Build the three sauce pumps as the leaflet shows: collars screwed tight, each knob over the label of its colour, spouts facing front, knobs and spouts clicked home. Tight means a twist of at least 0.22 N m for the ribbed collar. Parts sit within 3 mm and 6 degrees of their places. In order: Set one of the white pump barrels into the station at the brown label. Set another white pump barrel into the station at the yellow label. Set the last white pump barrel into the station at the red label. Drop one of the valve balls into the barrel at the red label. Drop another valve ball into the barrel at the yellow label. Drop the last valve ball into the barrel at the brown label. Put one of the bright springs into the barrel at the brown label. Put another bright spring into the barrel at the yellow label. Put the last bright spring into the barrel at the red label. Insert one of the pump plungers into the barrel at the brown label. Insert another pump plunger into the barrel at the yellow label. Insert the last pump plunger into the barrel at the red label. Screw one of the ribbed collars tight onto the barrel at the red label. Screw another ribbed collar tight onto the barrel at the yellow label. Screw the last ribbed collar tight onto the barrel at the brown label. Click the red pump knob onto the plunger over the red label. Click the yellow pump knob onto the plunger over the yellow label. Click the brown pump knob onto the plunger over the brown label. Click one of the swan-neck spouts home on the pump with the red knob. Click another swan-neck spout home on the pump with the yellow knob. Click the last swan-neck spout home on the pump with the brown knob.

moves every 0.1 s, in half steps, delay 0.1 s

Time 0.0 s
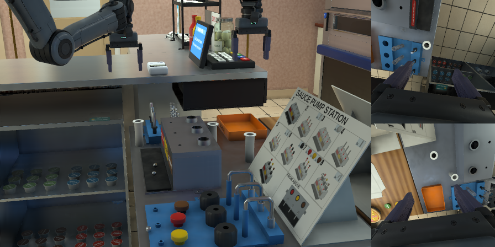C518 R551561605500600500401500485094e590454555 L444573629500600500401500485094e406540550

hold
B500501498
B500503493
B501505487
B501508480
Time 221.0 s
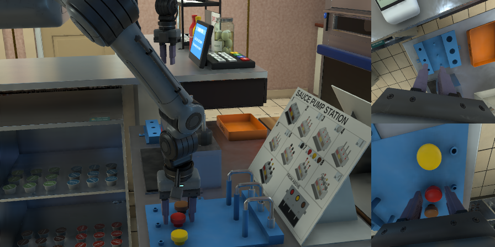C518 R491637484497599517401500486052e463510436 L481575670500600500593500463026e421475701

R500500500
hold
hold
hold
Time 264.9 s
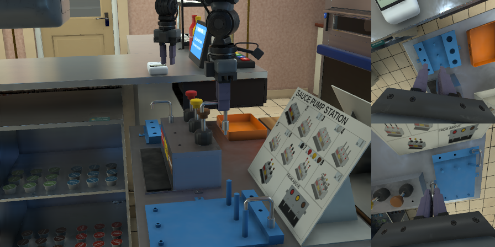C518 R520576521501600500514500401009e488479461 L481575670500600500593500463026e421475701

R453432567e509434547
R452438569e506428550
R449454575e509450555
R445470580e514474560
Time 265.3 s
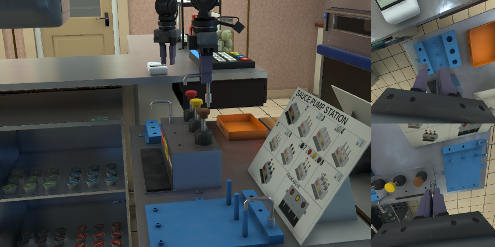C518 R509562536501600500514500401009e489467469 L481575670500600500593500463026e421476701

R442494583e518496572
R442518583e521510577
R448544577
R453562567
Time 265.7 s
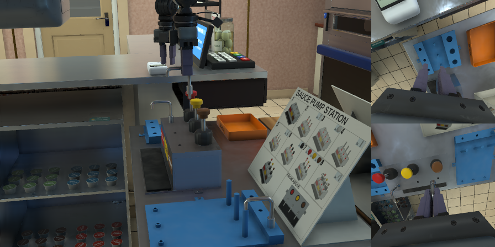C518 R497563554501600500514500401009e493464485 L481574670500600500593500463026e421475701

R457574560
R460578557
R466580552
R471576542
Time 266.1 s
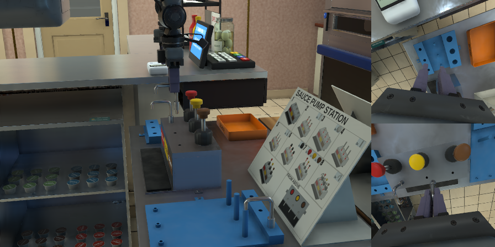C518 R488579567500600500514500401009e497475501 L481575670500600500593500463026e421475701

R482564526
R493546510
R499524502
hold
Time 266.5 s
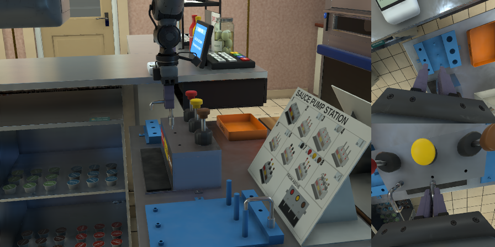C518 R484592572500600500514500401009e497486510 L481575670500600500593500463026e421475701

hold
R508504500499500502500
R516510501
R514512502
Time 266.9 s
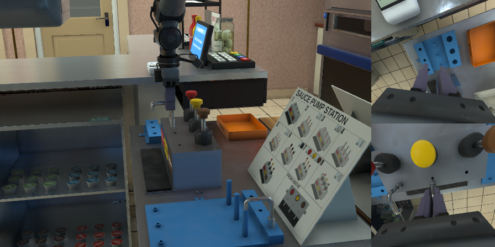C518 R485593572500600500514500401009e497487510 L481575670500600500593500463026e421475701

R506512502
R502516501
R500518500
R500518500
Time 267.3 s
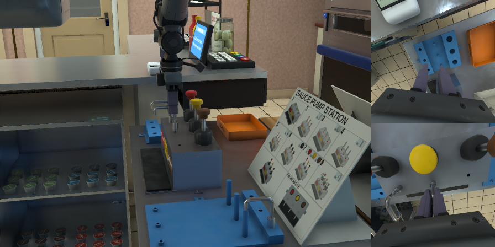C518 R487596573499600500514500401009e497489510 L481575670500600500593500463026e421475701

R500520500
R500520500
R500522500
R500524500
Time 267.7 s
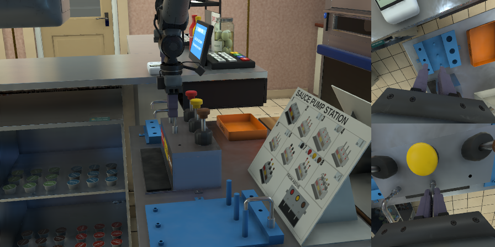C518 R487599573499600500515500401010e497491511 L481575670500600500593500463026e421475701

hold
hold
R500506500
R499496502
R501494502
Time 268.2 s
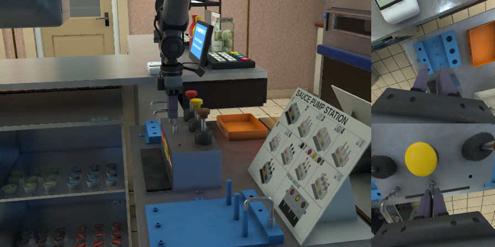C518 R487599572499600500515500401010e497491511 L481575670500600500593500463026e421475701

hold
hold
R501496502
R500498500500500500516
hold
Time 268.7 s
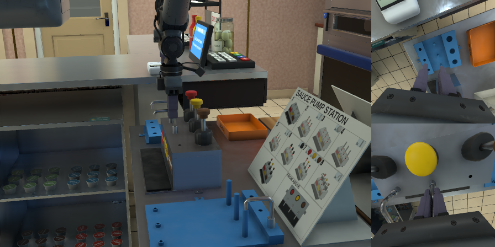C518 R487599572499600500515500401010e497491511 L481574670500600500593500463026e421475701

hold
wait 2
R500502500
hold
hold
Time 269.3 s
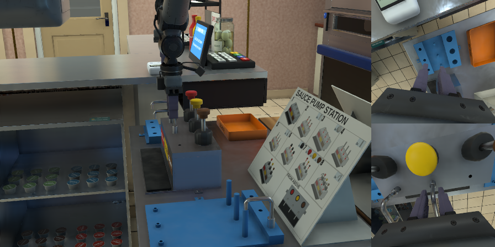C518 R487599573499600500515500401026e497491511 L481575670500600500593500463026e421475701

hold
R500482500
R503460497
R511442484
R518436466
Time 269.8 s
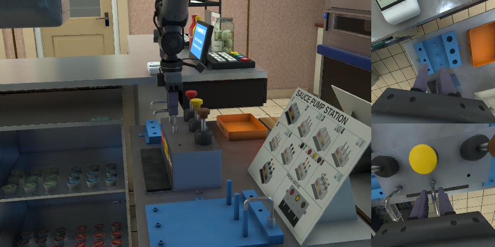C518 R487595572499600500515500401026e497488509 L481575670500600500593500463026e421475701

R532444443
R542460423
R549474412
R551486411
